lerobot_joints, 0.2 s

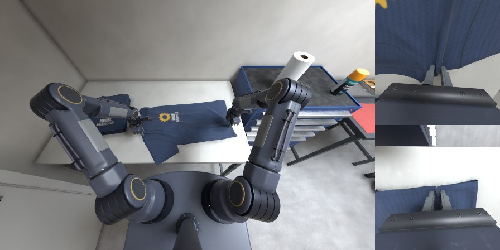R joints 11 55 -6 84 -24 39 -91, 528 -299 835, 0 0 -100, -99 -10 0, 16. L joints 24 49 8 99 -47 35 -64, 463 312 834, 0 0 -100, -99 -10 0, 16. Torso joints 588. Base. Head 0 57. Camera 43 0 1588, 54 0 -84, 0 -100 0
{"right_j1.pos": 10.6, "right_j2.pos": 55.2, "right_j3.pos": -5.8, "right_j4.pos": 83.9, "right_j5.pos": -23.9, "right_j6.pos": 38.7, "right_j7.pos": -91.2, "right_grip.pos": 15, "left_j1.pos": 23.8, "left_j2.pos": 48.7, "left_j3.pos": 7.8, "left_j4.pos": 98.8, "left_j5.pos": -46.8, "left_j6.pos": 35.1, "left_j7.pos": -63.7, "left_grip.pos": 14, "t1.pos": 587.7, "forward.pos": 0.0, "left.pos": 0.0, "turn_left.pos": 0.0, "pan.pos": 0.0, "tilt.pos": 57.3}

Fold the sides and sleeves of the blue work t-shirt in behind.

{"right_j1.pos": 10.7, "right_j2.pos": 55.5, "right_j3.pos": -5.9, "right_j4.pos": 83.8, "right_j5.pos": -23.9, "right_j6.pos": 38.5, "right_j7.pos": -91.2, "right_grip.pos": 14, "left_j1.pos": 23.8, "left_j2.pos": 49.0, "left_j3.pos": 7.6, "left_j4.pos": 98.7, "left_j5.pos": -46.8, "left_j6.pos": 35.0, "left_j7.pos": -63.6, "left_grip.pos": 14, "t1.pos": 587.2, "forward.pos": 0.0, "left.pos": 0.0, "turn_left.pos": 0.0, "pan.pos": 0.0, "tilt.pos": 57.2}
